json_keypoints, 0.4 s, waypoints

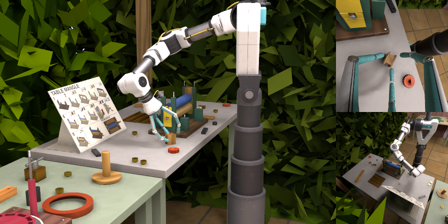R 345 -66 46, -44 -29 -85, -55 83 0, 56, tips 0 -34 199, 30 17 199, -30 17 199. Base. Camera 6 1903 634, 17 -96 -24, -98 -17 -1
{"arm": {"points": [397.6, -30.4, 147.8, 365.7, -97.2, 46.0, 323.7, -34.0, 46.0], "thumb": [0.0, -34.3, 199.2], "index": [29.7, 17.1, 199.1], "middle": [-29.9, 16.9, 198.9]}, "base": [0.0, 0.0, 0.000]}

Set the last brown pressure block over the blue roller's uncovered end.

{"arm": {"points": [397.2, -30.5, 134.4, 365.5, -97.1, 32.5, 323.6, -34.3, 32.4], "thumb": [0.0, -33.4, 199.2], "index": [28.8, 16.6, 199.1], "middle": [-29.1, 16.4, 198.9]}}
